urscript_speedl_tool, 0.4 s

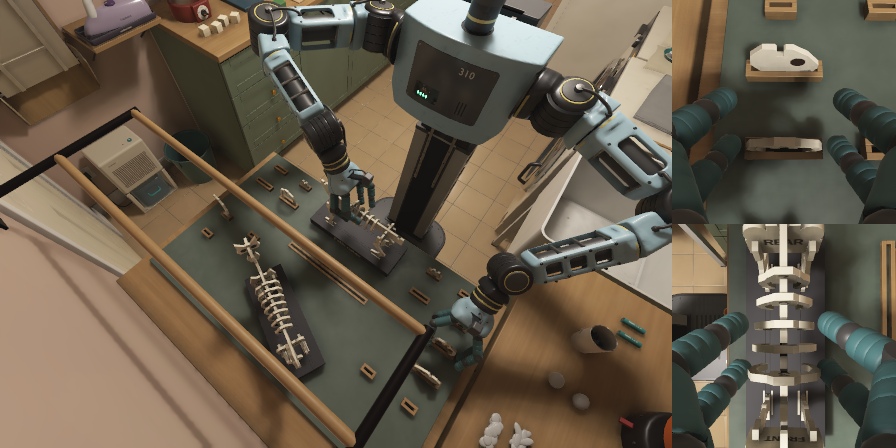R 63 637 402, 39 87 -30, -62 1 -78, 43, tips 19 -30 131, 19 30 131, -19 32 131, -19 -32 131. L 252 723 90, -45 71 -55, -78 0 63, 61, tips 19 39 131, 19 -38 131, -19 -39 131, -19 39 131. Base. Camera 1661, 1 87 49, 100 -1 0

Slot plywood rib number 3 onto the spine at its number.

speedl(in_tool([-0.011, 0.002, 0.019, 0.00, 0.00, 0.00]), a=5) # right
rq_move(156) # right
set_thumb([0.000, 0.000, 0.000]) # right
set_index([0.000, 0.000, 0.000]) # right
set_middle([0.000, -0.002, -0.002]) # right
set_ring([0.000, 0.003, -0.003]) # right
speedl(in_tool([0.000, 0.000, 0.000, 0.00, 0.00, 0.00]), a=5) # left
rq_move(102) # left
set_thumb([0.000, 0.000, 0.000]) # left
set_index([0.000, 0.000, 0.000]) # left
set_middle([0.000, 0.000, 0.000]) # left
set_ring([0.000, 0.000, 0.000]) # left
set_base([0.000, 0.000, 0.000])
